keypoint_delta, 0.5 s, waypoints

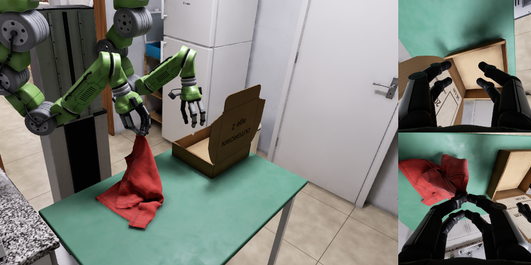R -168 517 931, 40 92 -2, 62 -25 74, 0, tips 18 -2 147, 18 11 146, -18 4 147, -18 -6 147. L 18 537 1073, 19 97 -18, -43 24 87, 50, tips 19 33 147, 18 -33 146, -18 -33 147, -18 33 147. Base. Camera 747, 4 48 88, 100 -7 0

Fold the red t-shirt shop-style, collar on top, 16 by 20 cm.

R502503498t500518490i500478489m500474485r500524486 L500501499498501504501498496t500501499i500500500m500500500r500500500 B500500500
